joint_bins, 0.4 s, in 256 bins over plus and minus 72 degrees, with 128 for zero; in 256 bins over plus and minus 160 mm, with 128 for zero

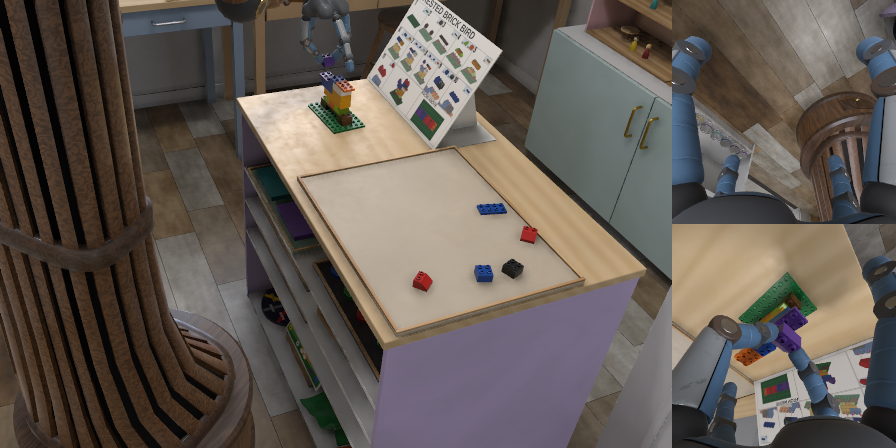R joints -28 38 30 61 -26 -101 33, 748 -126 935, -11 -14 -98, 84 -54 -1, 25, tips 0 -22 178, 115 0 177, 0 22 178, -116 0 177. L joints -32 24 105 69 -26 -64 85, 429 494 639, 0 0 -100, 85 -53 0, 195, tips 0 110 179, 110 0 179, 0 -110 179, -110 0 179. Torso joints 572. Base. Camera -848 -930 1787, 71 33 -62, 46 -89 5

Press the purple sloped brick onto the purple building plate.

130 131 129 117 128 135 134 13 128 128 128 128 128 128 128 128 128 128 128 128 128 128 128 128 128 128 128 255 128 128 128 128 128 128 128 128 128 128 128 128 128 128 128 128
